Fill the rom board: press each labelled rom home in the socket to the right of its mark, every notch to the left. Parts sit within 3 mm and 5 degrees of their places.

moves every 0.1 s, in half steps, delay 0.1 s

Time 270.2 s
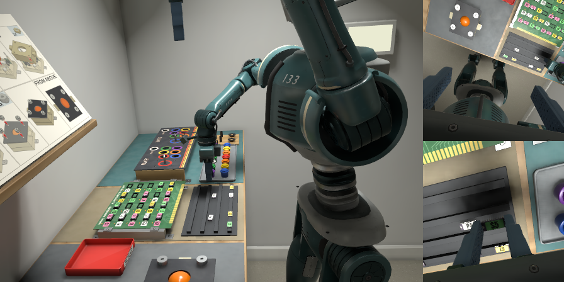C520 R487640547500600500509500600030e538557597 L480513460500600500495500600110e526478404

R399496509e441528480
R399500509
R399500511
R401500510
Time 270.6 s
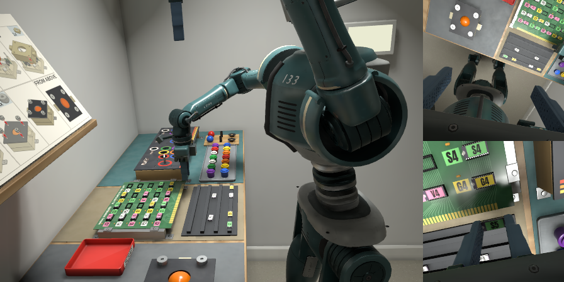C520 R465640549500600500509500600030e525563592 L480513460500600500495500600110e526479404

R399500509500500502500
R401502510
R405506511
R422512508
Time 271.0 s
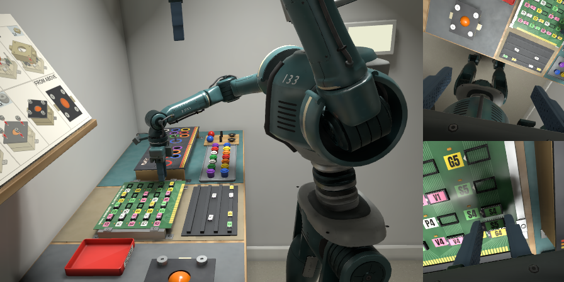C520 R444640551500600500509500600027e512569585 L480513460500600500495500600110e526479404

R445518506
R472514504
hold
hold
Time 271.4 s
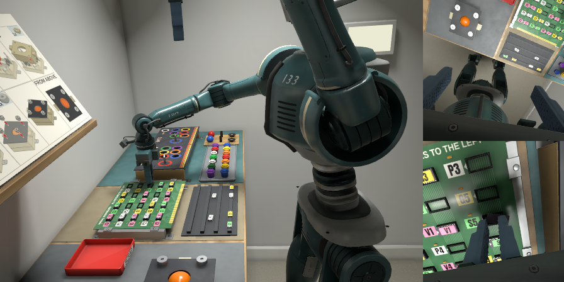C520 R435643552500600500509500600014e504572577 L480513460500600500495500600110e526479404

R500498502503506515528
R497496503504512528500
R497494503504514536500
R497494503506516536500
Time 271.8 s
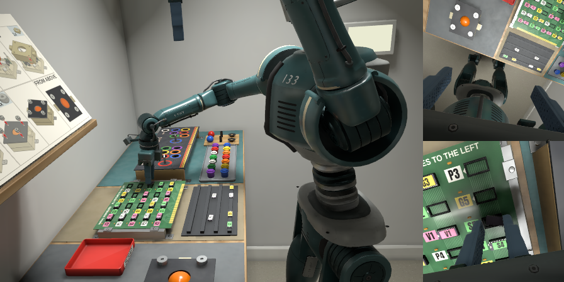C520 R434642552487599502514500599031e507571580 L480513460500600500495500600110e526479404

R499496504508516535500
R497498505508514535500
R497500505508514535500
R497500505510516535500
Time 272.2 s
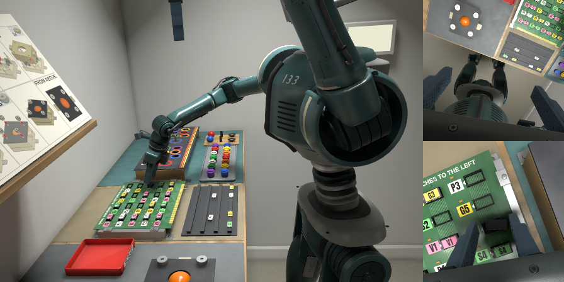C520 R434641553463592510525500597042e515570586 L480513460500600500495500600110e526479404

R499502504513516534500
R499502504511514531500
R500502502510510527500
R498500501508508520500
